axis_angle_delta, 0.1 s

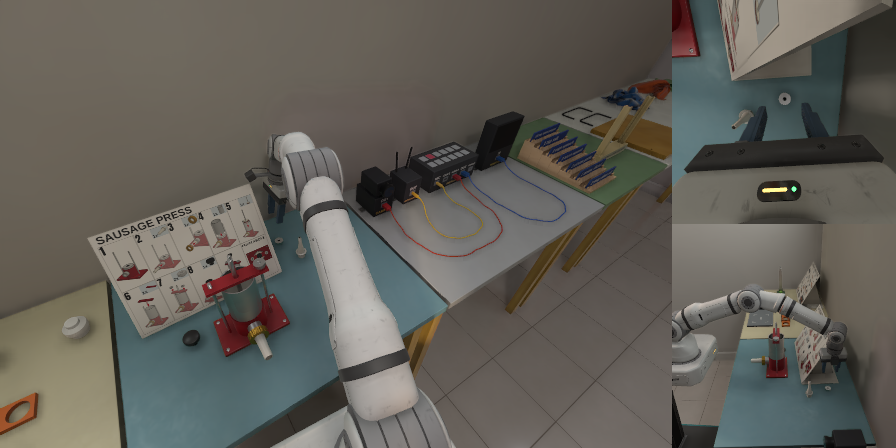R 763 -45 127, -5 23 -97, 99 15 -1, 50. Base. Camera -1 113 775, 66 -32 -67, -44 -90 0

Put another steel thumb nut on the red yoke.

position: -0.2 0.0 -3.4; rotation: 0.29 0.00 0.96 7.8
base: 0.0 0.0 0.0
